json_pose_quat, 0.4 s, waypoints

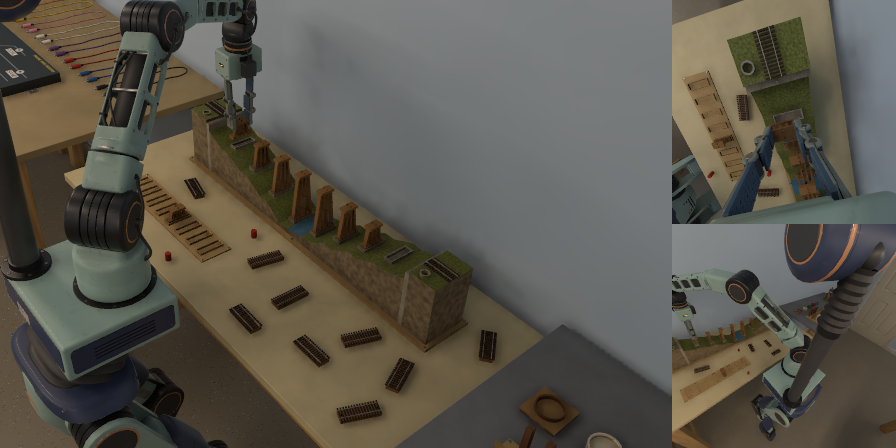R 539 336 187, 0 -1 -100, 100 1 0, 34. Base. Camera -370 -1013 1112, 54 58 -61, 76 -65 6
{"arm": {"position": [0.539, 0.336, 0.187], "rotation": [0.002, 0.705, 0.709, -0.005], "gripper": 0.034}, "base": [0.000, 0.000, 0.000]}

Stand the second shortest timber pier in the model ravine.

{"arm": {"position": [0.550, 0.341, 0.174], "rotation": [0.003, 0.705, 0.709, 0.000], "gripper": 0.025}}
